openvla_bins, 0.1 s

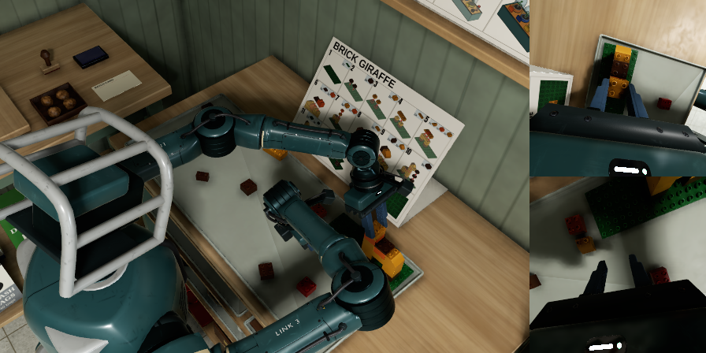R 94 140 1277, 29 46 84, 54 64 -54, 40. L 244 111 1223, 23 80 56, -75 51 -42, 30. Base. Camera 1140, -1 -64 -77

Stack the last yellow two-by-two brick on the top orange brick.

128 128 128 128 128 128 92 128 128 128 128 128 128 101 128 128 128
